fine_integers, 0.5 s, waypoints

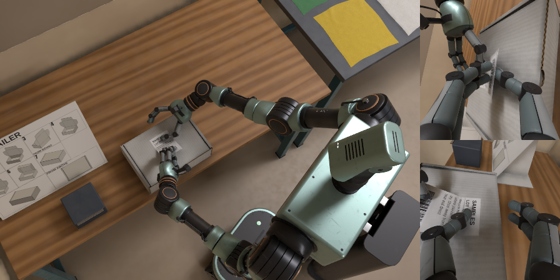R 650 2 906, 34 79 -51, 94 -28 20, 60, tips 0 -39 145, 12 38 147, -12 39 146. L 548 48 921, 51 -71 -48, -62 8 -78, 1, tips 0 13 145, 12 -4 146, -12 -7 146. Base. Camera 160 475 2476, 18 -33 -93, -79 -61 6
64993,225,90594,-18434,-15418,-12198,6001,0,-3893,14535,1152,3776,14671,-1152,3860,14643,54832,4787,92128,-13716,22484,-15605,144,0,1325,14482,1151,-406,14584,-1151,-653,14567,0,0,0

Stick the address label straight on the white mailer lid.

64915,166,89831,-18516,-15581,-12256,6150,0,-4058,14598,1151,3795,14687,-1152,3860,14637,54521,4858,91999,-14244,22970,-15331,1856,0,2058,14539,1152,-1437,14673,-1151,-1444,14620,-5,-2,-1
